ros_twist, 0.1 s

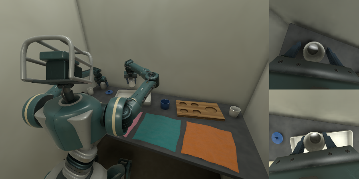R 629 -150 121, 34 4 -94, 13 -99 1, 57. L 719 174 37, 40 -4 -91, -10 -99 0, 87. Base. Camera -399 -390 635, 85 18 -49, 17 -98 -6

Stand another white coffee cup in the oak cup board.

right_twist: {linear: {x: 0.000, y: 0.000, z: 0.000}, angular: {x: 0.00, y: 0.00, z: 0.00}}
right_gripper: {position: 0.055}
left_twist: {linear: {x: 0.000, y: 0.000, z: 0.000}, angular: {x: 0.00, y: 0.00, z: 0.00}}
left_gripper: {position: 0.084}
cmd_vel: {linear: {x: 0.000, y: 0.000}, angular: {z: 0.00}}
